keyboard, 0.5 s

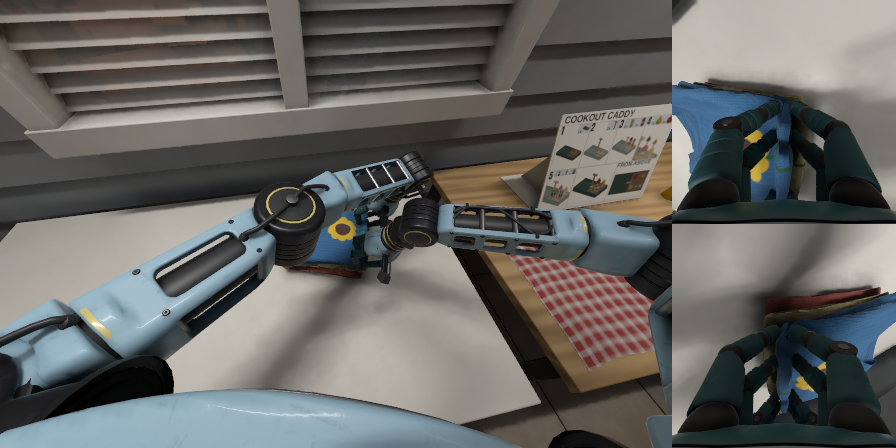R 70 513 292, -36 91 21, -92 -38 10, 8, tips 18 -10 133, 19 14 132, -19 14 132, -19 -10 132. L 84 514 423, -36 92 18, 92 38 -10, 8, tips 19 12 133, 19 -12 132, -19 -12 132, -19 11 132. Base. Head 8 52. Camera 578, 0 79 61, 100 0 0

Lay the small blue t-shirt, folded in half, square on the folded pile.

R> d3 r8 s1 l3 z104 thumb 0 -23 -6 index 0 25 -5 middle 0 27 -6 ring 0 -27 -5 L> d1 r8 l3 z104 thumb -1 22 -5 index 0 -26 -6 middle 0 -27 -6 ring 0 27 -6
